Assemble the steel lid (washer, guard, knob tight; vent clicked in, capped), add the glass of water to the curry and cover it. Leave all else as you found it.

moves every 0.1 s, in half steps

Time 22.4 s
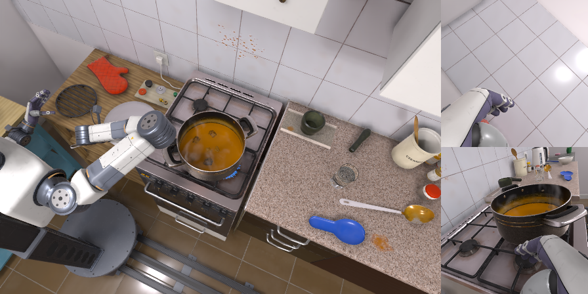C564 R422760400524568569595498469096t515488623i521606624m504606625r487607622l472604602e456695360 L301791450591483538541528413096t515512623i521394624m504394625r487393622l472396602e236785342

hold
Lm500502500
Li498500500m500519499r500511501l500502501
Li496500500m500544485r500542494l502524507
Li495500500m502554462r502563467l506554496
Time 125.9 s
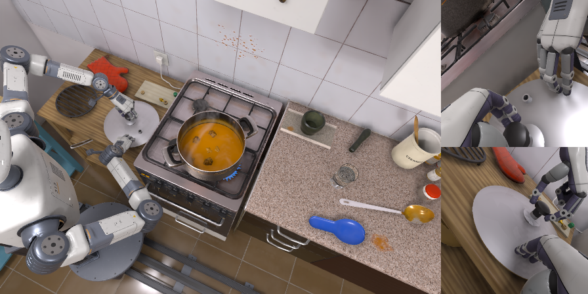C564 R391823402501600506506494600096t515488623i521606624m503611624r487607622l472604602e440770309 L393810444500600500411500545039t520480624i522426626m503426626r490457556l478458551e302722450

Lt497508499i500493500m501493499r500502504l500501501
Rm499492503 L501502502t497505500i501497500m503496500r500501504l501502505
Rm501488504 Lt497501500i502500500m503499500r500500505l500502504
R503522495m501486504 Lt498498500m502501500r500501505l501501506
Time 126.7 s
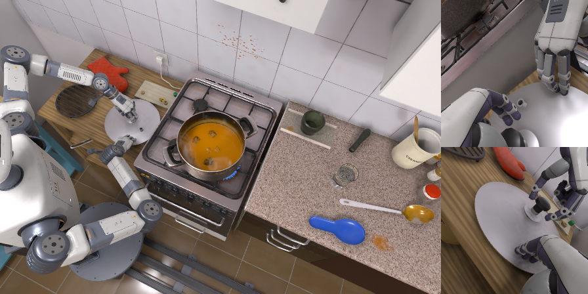C564 R392823402501600504507496600096t515488623i521606624m503606625r487607622l472604602e440771309 L393810444500600500411500546047t516484624i524423626m506422625r490460565l479461559e302722450

R502478492m501487502e486520492 L499482502
R501462488m501500500e493514488 L500464500
R503458474m500509498e505504483 L500452500
R503456466m500511498 L501452498
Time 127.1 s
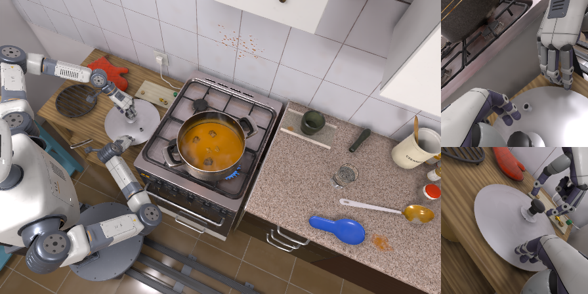C564 R392816398500600500507500600096t515488623i521606624m504601626r487607622l472604602e439774306 L393803444500600500411500546046t515484624i524423626m506422625r490459566l479461560e300721449

R505460464 L500472500
R504466470 L500490500
R503480482
hold
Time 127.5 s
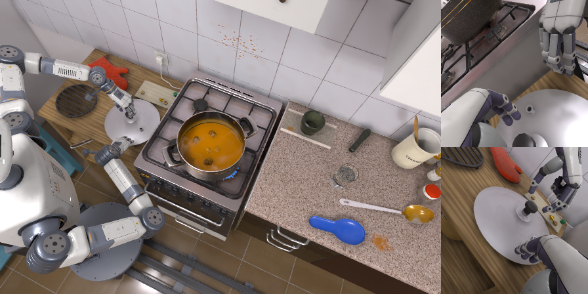C564 R393810393500600500508500600096t515488623i521606624m504606625r487607622l472604602e442773303 L393800444500600500411500546046t515484624i524423626m506422625r490459566l479461560e298721448

R501500498
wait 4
Lt500504501i499495501m500506497
Lt500513501i497485501m499519487
Lt500522500i495478499m499530469
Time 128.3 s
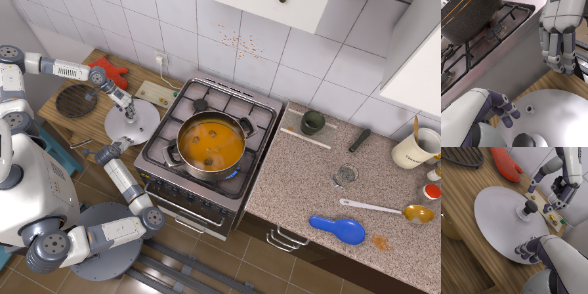C564 R393810392500600500507500600096t515488623i521606624m504606625r487607622l472604602e442773303 L393800444500600500411500546050t515489625i522416627m506431621r490459566l479461560e298721448

Lt500523498i494479497m500524460
Lt500516498i494487497m501513469
Lm501504482
Lm501501491
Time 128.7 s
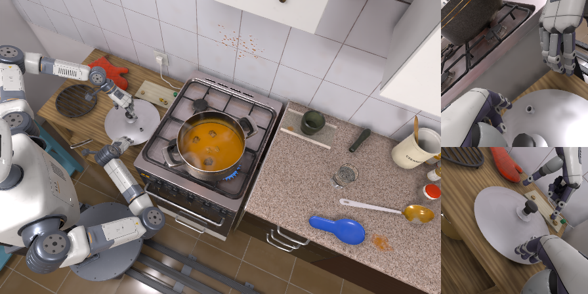C564 R393810392500600500507500600096t515488623i521606624m504606625r487607622l472604602e442773303 L393800444500600500411500546071t515511623i516395624m506456581r490459566l479461560e298721448

hold
hold
hold
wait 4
R502478501 L511492511t500483502i500518502
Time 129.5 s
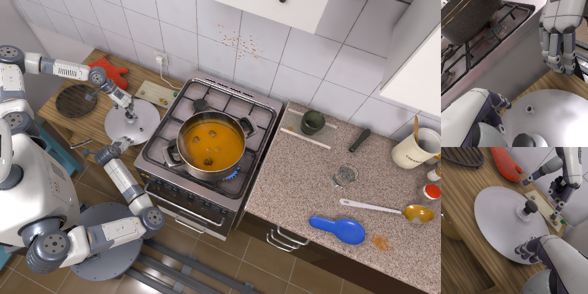C564 R393810392500600500508500600096t515488623i521606624m504606625r487607622l472604602e442773303 L393800444500600500411500546071t515512623i515395624m506456574r490459566l479461560e298721448

R504454499 L523486523500496500500
R509422498 L532488534500474500500i500514501
R514404495e525456521 L537494539500452500500t500491500i500510500
R518388496501502502500e527450522 L545496547500436500500t500491500i500511500
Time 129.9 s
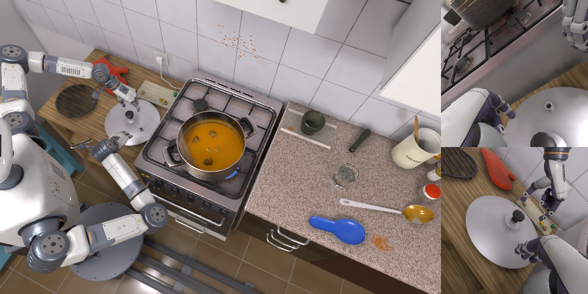C564 R395793392500600500508500600096t515488623i521606624m504606625r487607622l472604602e445767305 L400798451500600500403500525041t515493625i515417626m506456574r490459566l479461560e301721450

R525388498505508503500e524454517 L552498553502432501500t500490500i500510500
R533390501511516507500e521462508 L557498559502432501500t500491500i500512500
R539390500513522512500 L560498562500432500500t500492500i500506500
R544392499515526514500 L561498564500432500500t500491499i500506499
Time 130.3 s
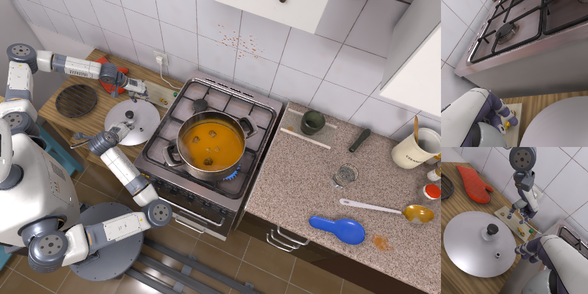C564 R401770392494599508520493598096t515488623i521606624m504606625r487607622l472604602e450759307 L411798463499600499403499478024t515482625i515428626m506456574r490459566l479461560e309722452

R544394499515526512500 L561500564502430499500t501497499i501507499
R548396498515526512500 L558502561502430499500t502484496i503520495m500500498r500500498l500500498
R553398494515526512500e529452491 L553504558502432501500t500496499i500504499m499500500r499500500l500501500
R563404488515526512500e545434473 L548510552502436501500t501481495i502514495m500500498r500500498l500500499e579508507
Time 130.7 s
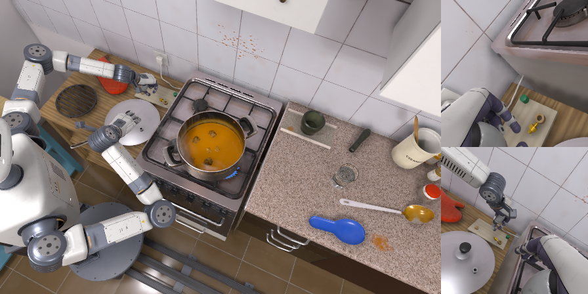C564 R410752392489597519536486592096t515488623i521606624m504606625r487607622l472604602e454752307 L422798474500600499420500440006t516471623i517442623m506456573r490459565l479461559e323724455

R571410482515526512500e551424456 L542520544502442501500t499505502i498489503m500500501r500500501l500500501
R580420474517526513500e542444445 L532544534502462501500
R585430467517528513500e531472440 L524564525i498488503
R589444460515526512500 L511564513
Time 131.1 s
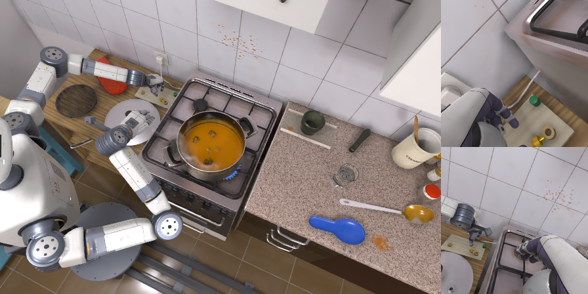C564 R428733386485593535557479580096t515488623i521606624m504606625r487607622l472604602e463741296 L429807482500600500440500420016t515475624i515432626m506456574r490459566l478461559e336727455

R595456455515526512500 L505548505
R599466448515524512500 L499526502
R600472442513522512500
R599480440510518509500
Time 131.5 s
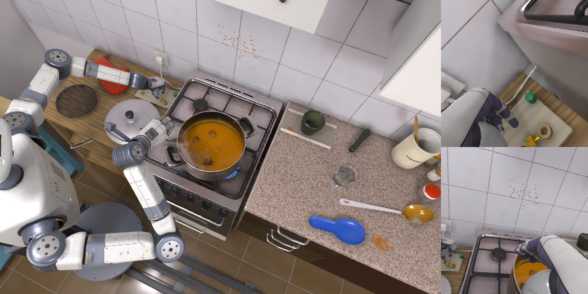C564 R448726376484587546571477567096t515488623i521606624m504606625r487607622l472604602e465743281 L429812482500600500440500420017t515475625i515432625m506456574r490459566l478461559e339730455

R597486439509514506500
R597490439507512504500
R598492437505510503500
R596496435505508503500
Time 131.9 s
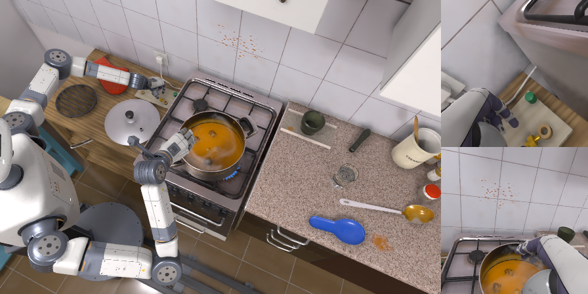C564 R468724363485584552576477560096t515488623i521606624m504606625r487607622l472604602e465745264 L429812482500600500440500420017t515475625i515432625m506456574r490459566l478461559e338730455

R594498434505510503500
R589500437505510505500
R582498443505508505500
R563498457503506503500
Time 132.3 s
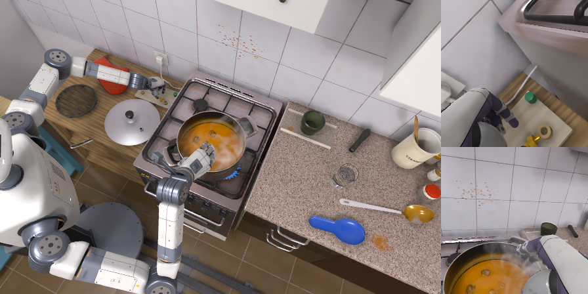C564 R486723351485582556581477555096t515488623i521606624m504606625r487607622l472604602e462747251 L429812482500600500440500420017t515475625i515432625m506456574r490459566l478461559e338730455

R540500474502504501500
R518500488
hold
hold
hold
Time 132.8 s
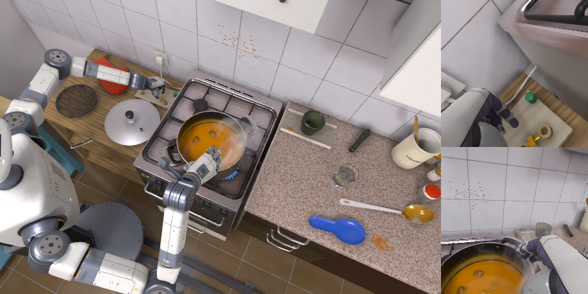C564 R489723348486581556581477554096t515488623i521606624m504606625r487607622l472604602e462747248 L429812482500600500440500420017t515475625i515432625m506456574r490459566l478461559e338730455

L501518498500498500500
L499536498500496500500
L499544498
L500538500500498500500
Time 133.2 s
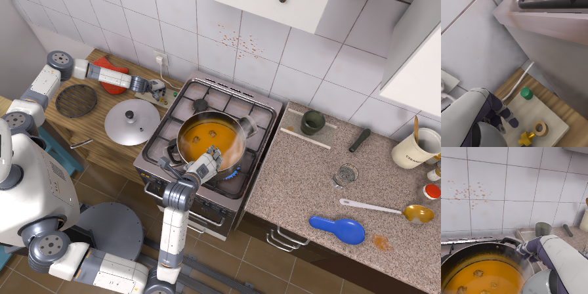C564 R489723348486581556581477554096t515488623i521606624m504606625r487607622l472604602e462747249 L429818482500600500441500419017t515475625i515432625m506456574r490459566l478461559e340733454

L500534500500498500500
L501528498
L498518499
hold
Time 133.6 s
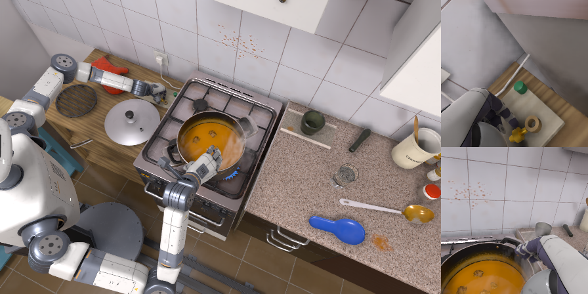C564 R489723348486581556581477554096t515488623i521606624m504606625r487607622l472604602e462747249 L429824482500600500442500419016t515475625i515432625m506456574r490459566l478461559e342735454

hold
Lt500493500i500505500
hold
Lt500494500i500506500
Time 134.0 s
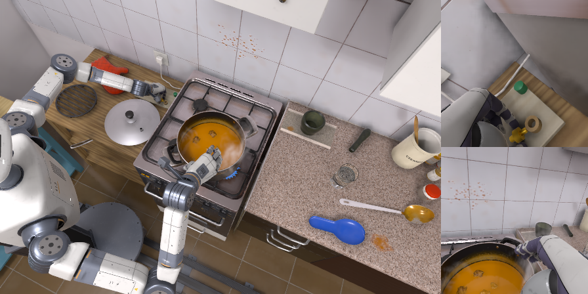C564 R489723348486581556581477554096t515488623i521606624m504606625r487607622l472604602e462747249 L429823482500600500442500419009t515470625i515435626m506456574r490459566l478461559e342735454

Lt500495500i501506500
Lt500495500i501506500
Lt500497500
Lt500493498i501510497m500500499l501500499
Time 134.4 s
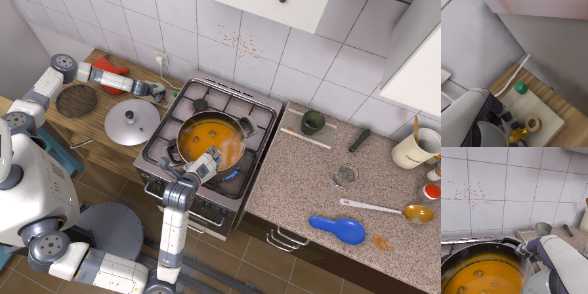C564 R489723348486581556581477554096t515488623i521606624m504606625r487607622l472604602e462747249 L429823482500600500442500419006t515467625i516437627m506456574r490459566l478461559e342735454

Lt501485494i502517493m500500497r500500497l501500497
Lt502478491i504522490
Li504521492m500500497r500500497l501500497
Lm500500497r500500497l501500497
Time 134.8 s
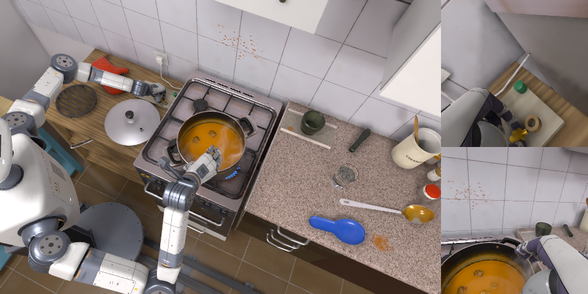C564 R489723348486581556581477554096t515488623i521606624m504606625r487607622l472604602e462747249 L429824482500600500442500419004t515467624i517439625m506456570r490460562l479461556e342735454

Lt503478492m500500497
Lm500500497r500500497l500500498
hold
L502492501m500500497r500499497l500499498
L501474502
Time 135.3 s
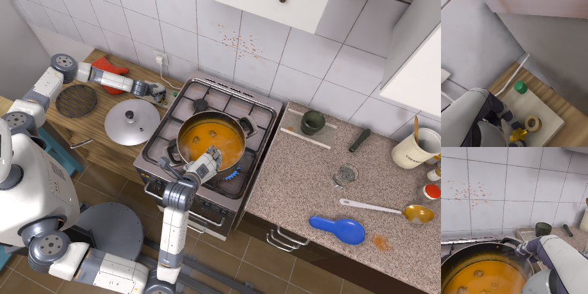C564 R489723348486581556581477554096t515488623i521606624m504606625r487607622l472604602e462747249 L429823482500600500442500419004t514466624i517439626m506456566r491460559l479461553e342735454

L502468509500512500500t505479492m500500497
L503482519500532500500r499499498l500499499
R500500500 L503498526499548502500e495484503
Re500496494 L506504531498552499500t503479492m500499499r499499499e507482504
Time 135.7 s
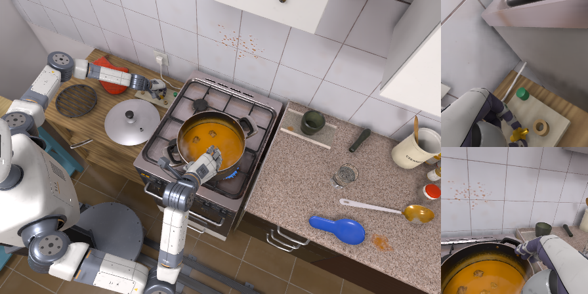C564 R489723348486581556581477554096t515488623i521606624m504606625r487607622l472604602e462747249 L430819485499600500427499432004t516466624i517439626m506456564r490458556l479459551e340732454

L507504529498548499500r500498499l500499499e514486502
L506504524501542498500e515496500
L506502518502534499500e511506499
L501500513502520501500e505506497
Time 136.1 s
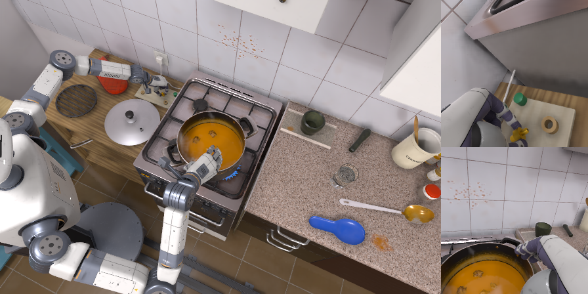C564 R489723348486581556581477554096t515488623i521606624m504606625r487607622l472604602e462746248 L431820490500600500410500456004t516466624i517439626m506455563r490457556l478458551e343731454

L499502504500508500500e501502498
hold
hold
hold
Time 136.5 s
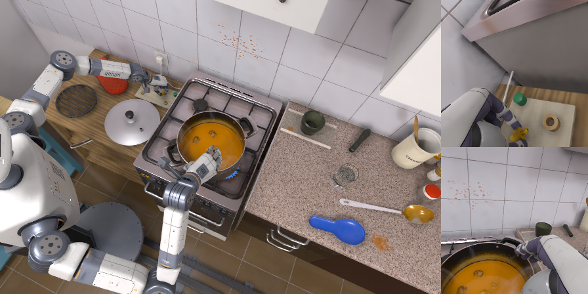C564 R489723348486581556581477554096t515488623i521606624m504606625r487607622l472604602e462746248 L431820491500600500409500459004t516466624i517439626m506455563r490457556l478458551e343731454

L500506500
L501512498502500501500
L501516498
L501514498t503484495i501517494
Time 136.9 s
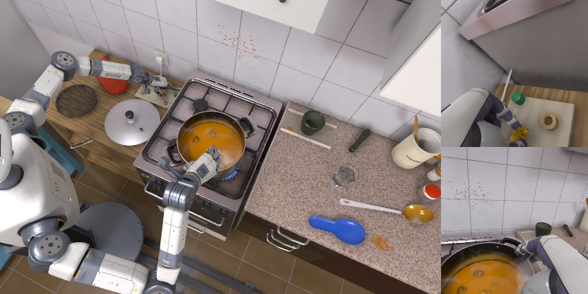C564 R489723348486581556581477554096t515488623i521606624m504606625r487607622l472604602e462746248 L431822490500600501409500459004t516466624i517439626m506455563r490457556l478458551e344732454

L498508499t501495498i500506498
Lt500501500i500499500
Lt499503500i501497500
Lt500504500i501495500
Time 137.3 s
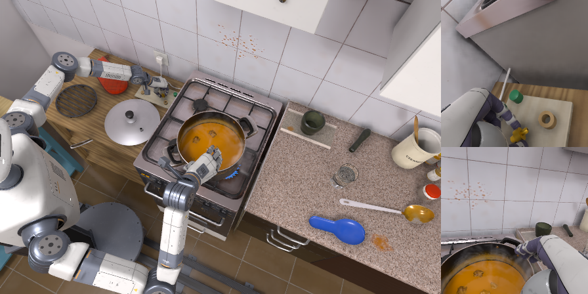C564 R489723348486581556581477554096t515488623i521606624m504606625r487607622l472604602e462746248 L431823490500600501409500459007t516468624i517437626m506455563r490457556l478458551e344733454

Lt499508500i499493500m500501505r500502504l500502504
Lt499506500i498495500m500500506r500501503l500501503
Lt499503500m500500506r500502507l501502505
Li499500499m500500506r500501504
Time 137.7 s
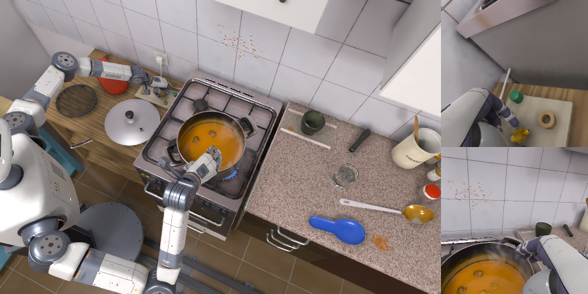C564 R489723348486581556581477554096t515488623i521606624m504606625r487607622l472604602e462746248 L431823490500600501409500459017t515475624i516430626m506455569r490458560l478460554e344733454

Lm500501504r500500504l500500502
L500500500503500503500m500501504r500500502l500500502
L501502496512500507500r500500502
L504502493524500513500r500500502l501501502
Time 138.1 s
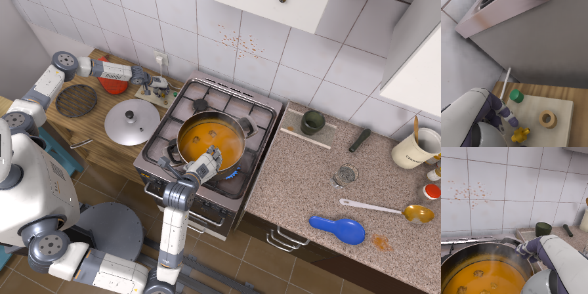C564 R489723348486581556581477554096t515488623i521606624m504606625r487607622l472604602e462746248 L431823490497600504409499459016t515475624i515431625m507457574r490459564l478461557e344732454

L505502491535500516500r500500502l500500502
L504500493541500517500r500501501
L503500495543500518500r500501501l500500501
L503502495542500520500
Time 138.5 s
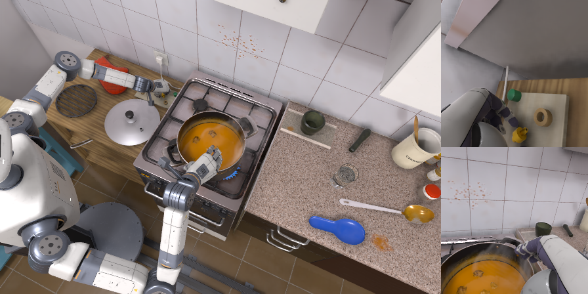C564 R489723348486581556581477554096t515488623i521606624m504606625r487607622l472604602e462746248 L431823490488596527409500459016t515475624i515431625m507457574r490459566l478461559e347732454

L503504495542500520500
L506502493542500520500e538512490
L503502495537500516500e538510490
L503502495530502512500
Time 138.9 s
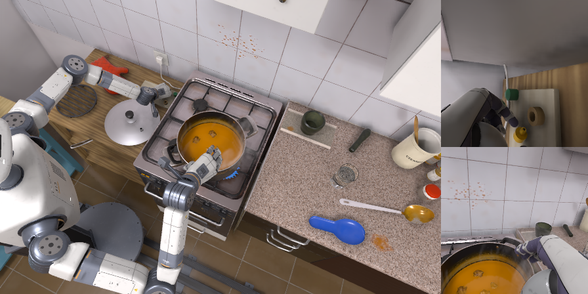C564 R489723348486581556581477554096t515488623i521606624m504606625r487607622l472604602e462746248 L431823490475580555409500459016t515475624i515431625m507457574r490460566l478461560e354735452

L501502498516500509500
L498502499507500504500
L500500500
hold
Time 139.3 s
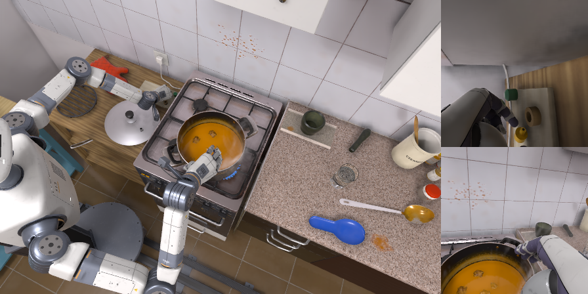C564 R489723348486581556581477554096t515488623i521606624m504606625r487607622l472604602e462746248 L431823489473574561409500459016t515475624i515431625m507457574r490460566l478461560e356736451

hold
L498502499500506500500
L497504497500510500500t500496500i500503500
hold
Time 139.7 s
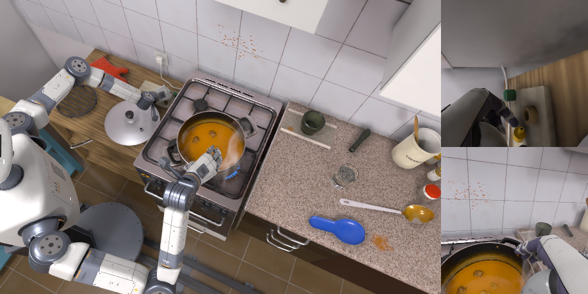C564 R489723348486581556581477554096t515488623i521606624m504606625r487607622l472604602e462746248 L431824489475574562407500463014t515473624i515432625m507457574r490460566l478461560e355736451

Lt500496500i500503500
Lt500496500i500503500
Li500503500
Lt500497500i500503500
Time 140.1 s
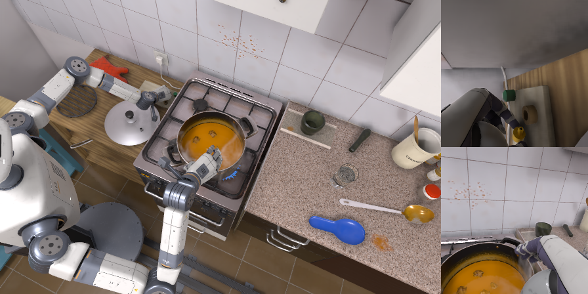C564 R489723348486581556581477554096t515488623i521606624m504606625r487607622l472604602e462746248 L431824489475574562407500463008t515469624i516435625m507457574r490460566l478461560e355736451

Lt500496500i500504500
hold
Lt500498499
Lt501490497i502510497m500500498r500500498l501500498
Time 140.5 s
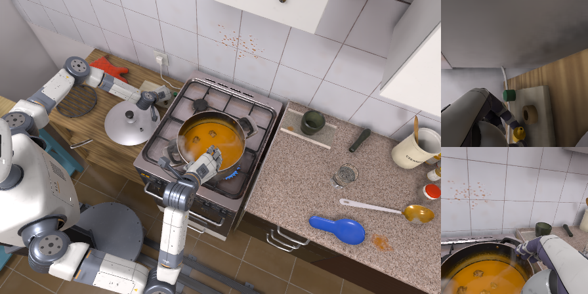C564 R489723348486581556581477554096t515488623i521606624m504606625r487607622l472604602e462746248 L431824489475574562407500463005t515467624i515437626m507457574r490460566l479461560e355736451

Lt502482494i503517494m500500497r500500497
Lt502480493i503519493m500500497r500500497l501500497
Lt502480493i503520493m500500497r500500497
Lm500500497r500500497l501500497
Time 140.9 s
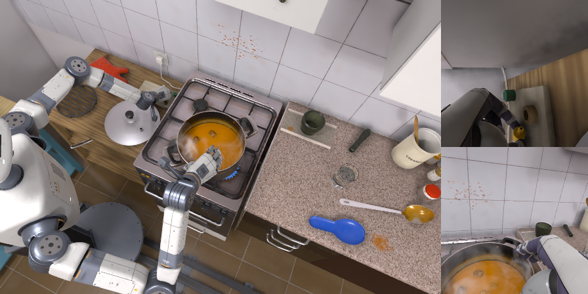C564 R489723348486581556581477554096t515488623i521606624m504606625r487607622l472604602e462746248 L431824489475574562407500463003t516466624i517438625m507457570r490460562l479461556e355736451

Lm500500497r500500497
Li502520492m500500497r500500497l500500498
Lm500500497r500500497l500500498
hold
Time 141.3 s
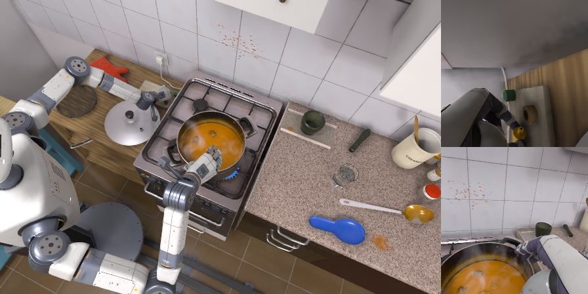C564 R489723348486581556581477554096t515488623i521606624m504606625r487607622l472604602e462746248 L431824489475574562407500463003t515466624i515438625m507457566r491460559l479461553e355736451

R506500493502504501500 L500490500t502480492m500500497r500499498l500499498
R517502482505506503500 L500468500
R534504466509512506500 L497454489496502501500
R551508448510518509500 L487456472487504501500m500499499r499499499l500499499
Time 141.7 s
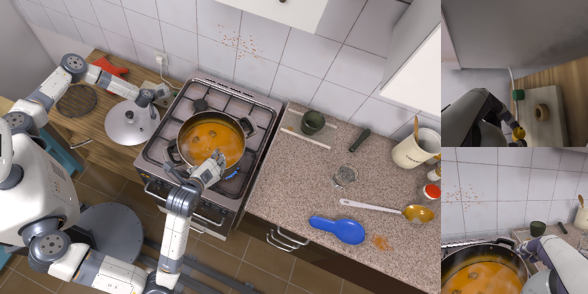C564 R494724344487579560585477548096t515488623i521606624m504606625r487607622l472604602e460747245 L431818488476575561407499464003t515466624i515438625m507456564r491459557l479460552e353733452

R565510437514522510500 L482468460475510502500
R571510430515524512500 L479478461463514500500e449462513
R573510429515526512500 L481486462454518502500t502480493m500499499r500499499l500499500e454462510
R574510427515526512500 L480492459450518501500e459466508
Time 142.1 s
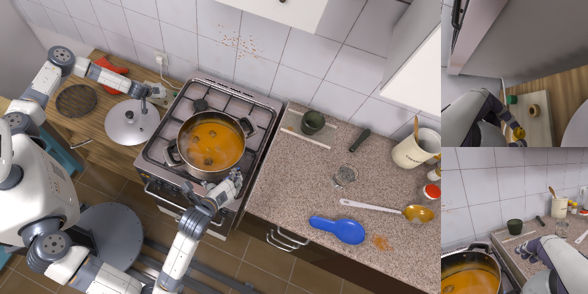C564 R507725332491572569593480532096t515488623i521606624m504606625r487607622l472604602e456750235 L427814480479587545404491473004t515466624i515438625m507455563r490458557l478459551e343726455

R574510427515526512500 L479492455450520501500
R574510427515526512500 L478494453450518501500
R575512427515526512500 L476494450450518501500
R575512429515526512500 L476496450450518501500
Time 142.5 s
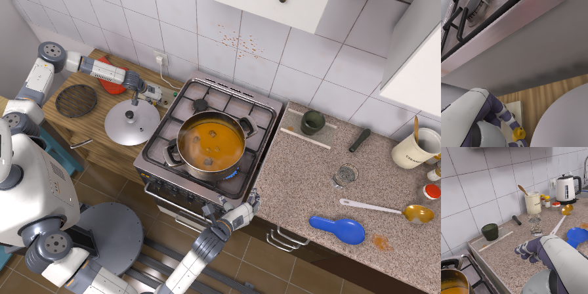C564 R522727317498563578598486513096t515488623i521606624m504606625r487607622l472604602e452751229 L423813469483597515402484490004t515466624i515438625m507455563r490458556l478458551e336721456

R575512427515528512500 L477496448450520501500
R573510429515528512500 L477498448450520501500
R568508431515526512500 L477500448450518501500
R562508440514522510500 L477500448450518501500
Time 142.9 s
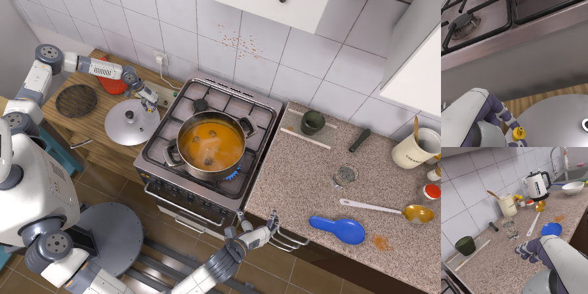C564 R539729301509553584600496491096t515488623i521606624m504606625r487607622l472604602e450751227 L417812456481596480402484512004t515466624i515438625m507455563r490458556l478458551e332725456

R550508451511518507500 L477500446448520501500
R533506470507512506500 L479500449448520501500
R517502484 L480500451450520501500
R505500495 L484502458450518501500
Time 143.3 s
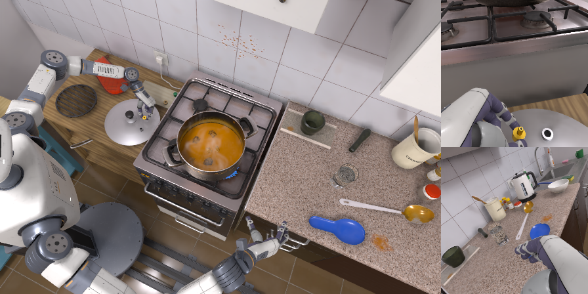C564 R545730295513550586599500484096t515488623i521606624m504606625r487607622l472604602e450751228 L413812446477586454405489528004t515466624i515438625m507455563r490458556l478458551e334731455

R501500498500502500500 L486502461452518502500
L485504463456516503500e530554487
R500500500 L487508463467512501500e514554485
L486518467e497544489
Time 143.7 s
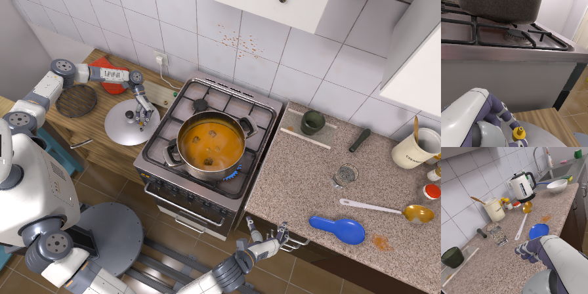C564 R545730295514550585599500484096t515488623i521606624m504606625r487607622l472604602e450751227 L410813436470567433409500541004t515466624i515438625m507455563r490458556l478458551e339742452

L489516478496502501500
L494508490
hold
hold
L501510498
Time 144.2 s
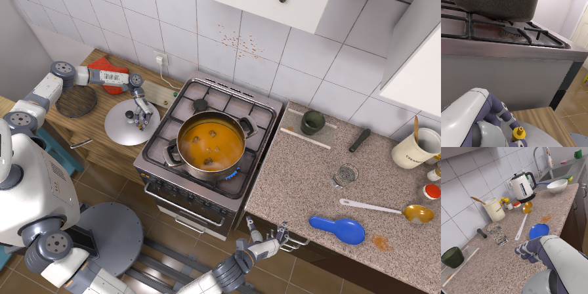C564 R545730295514550585599500484096t515488623i521606624m504606625r487607622l472604602e450751227 L409814434469567432409499541004t515466624i515438625m507455563r490458556l478458551e338744452

L501520498498500499500
L501524498e506524491
L502518499e504522493
L500512500e501512496
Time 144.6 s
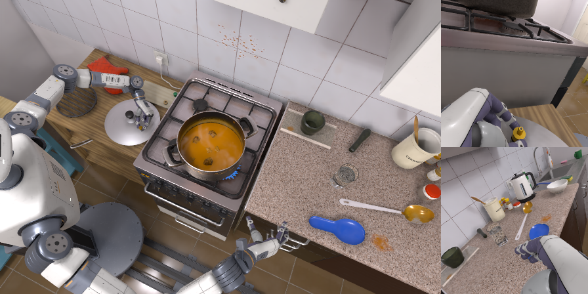C564 R545730295514550585599500484096t515488623i521606624m504606625r487607622l472604602e450751227 L409818434469566432409500541004t515466624i515439625m507455563r490458556l478458551e339748450

Le501504498
hold
hold
hold
Lt501490497i502510497
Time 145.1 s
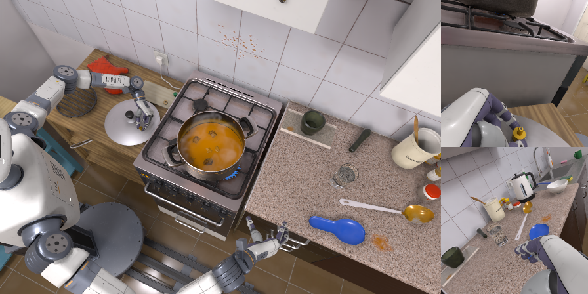C564 R545730295514550585599500484096t515488623i521606624m504606625r487607622l472604602e450751227 L409819434469566432409500541004t515466624i515439625m507455563r490458556l478458551e339748450

Lt499500500i500500501
Lt500502500i500498500
Lt500504500i500496500
Li500497499
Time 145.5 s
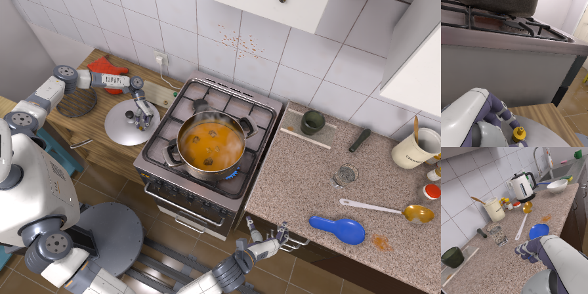C564 R545730295514550585599500484096t515488623i521606624m504606625r487607622l472604602e450751227 L409819434469566432409500541009t515469624i516435625m507455562r490458556l478458551e339748450

hold
Lt500503500m500501505r500500503l500501501
Lm500502507r500501504l501502505
Lm500502507r500502507l500501504
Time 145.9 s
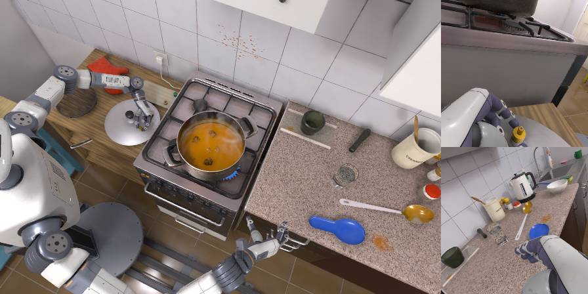C564 R545730295514550585599500484096t515488623i521606624m504606625r487607622l472604602e450751227 L409819434469566432409500541012t515472624i515434625m507457568r490459560l479460554e339748450

Lm500502504l500501503
L501496498507500498500m499501503r500501504l500500502
L499490496517500492500
L497486495526500488500m500500502r500500502l500500502
